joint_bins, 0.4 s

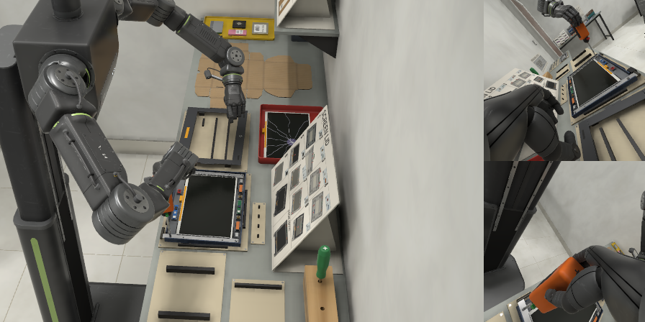R joints 56 53 -97 127 84 -49 -53, 256 -82 202, -3 2 -100, -46 89 3, 35, tips 22 22 104, 16 71 106, 1 67 106, -12 65 102, -23 68 92. L joints 33 63 -68 69 141 -59 -112, 406 342 121, 1 -26 -97, -18 95 -26, 17, tips 14 -19 90, 14 -61 92, 6 -36 63, -8 -34 55, -18 -33 50. Torso joints 924. Base. Camera 497 -1325 1340, -2 77 -64, 100 5 2

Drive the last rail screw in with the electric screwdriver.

133 120 128 122 141 113 104 60 124 128 129 128 127 128 128 128 128 129 129 128 128 128 128 128 128 128 127 128 128 128 56 128 128 128 128 128 128 128 128 128 128 128 128 128 128 128 128 128 128 128
